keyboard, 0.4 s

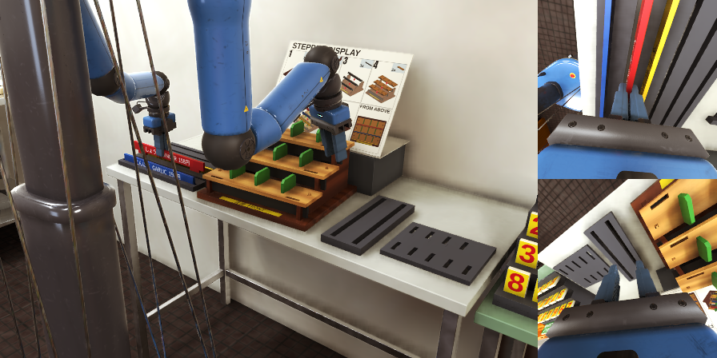R 160 424 1170, 20 97 12, -51 0 86, 31. L -342 573 1587, 0 100 1, 62 -1 78, 7. Base. Camera 636, 0 39 92, 100 0 0

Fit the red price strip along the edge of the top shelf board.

L> d55 r73 w3 q2 x7
